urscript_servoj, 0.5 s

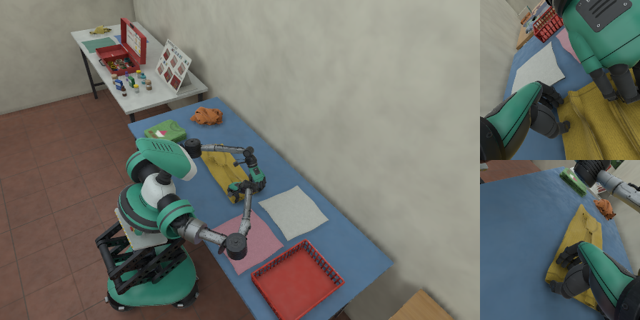R joints 126 66 -93 116 121 -67 -42, 488 -140 18, -1 -1 -100, 3 100 -1, 37, tips 15 21 124, 21 73 126, 4 73 125, -13 73 122, -28 75 109. L joints 114 1 -77 52 104 -71 -39, 635 -138 19, -1 1 -100, -4 100 1, 37, tips 15 -20 125, 21 -72 126, 4 -73 125, -13 -74 122, -28 -76 109. Torso joints 55. Base. Camera -182 -1004 1395, 45 56 -70, 82 -56 7
servoj([2.1932, 1.1491, -1.6172, 2.0240, 2.1145, -1.1640, -0.7275]) # right
rq_move(157) # right
set_thumb([0.015, 0.021, 0.124]) # right
set_index([0.021, 0.073, 0.126]) # right
set_middle([0.004, 0.073, 0.125]) # right
set_ring([-0.013, 0.073, 0.122]) # right
set_little([-0.028, 0.075, 0.109]) # right
servoj([1.9907, 0.0150, -1.3384, 0.9135, 1.8155, -1.2435, -0.6806]) # left
rq_move(156) # left
set_thumb([0.015, -0.020, 0.125]) # left
set_index([0.021, -0.072, 0.126]) # left
set_middle([0.004, -0.073, 0.125]) # left
set_ring([-0.013, -0.074, 0.122]) # left
set_little([-0.028, -0.076, 0.109]) # left
set_torso([0.055])
set_base([0.000, 0.000, 0.0000])

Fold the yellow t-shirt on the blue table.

servoj([2.1874, 1.1507, -1.6197, 2.0251, 2.1102, -1.1609, -0.7305]) # right
rq_move(152) # right
set_index([0.021, 0.074, 0.125]) # right
set_middle([0.004, 0.074, 0.126]) # right
servoj([1.9864, 0.0126, -1.3398, 0.9097, 1.8123, -1.2420, -0.6834]) # left
rq_move(155) # left
set_thumb([0.016, -0.021, 0.124]) # left
set_index([0.021, -0.074, 0.125]) # left
set_middle([0.004, -0.074, 0.125]) # left
set_ring([-0.013, -0.073, 0.122]) # left
set_little([-0.028, -0.075, 0.109]) # left
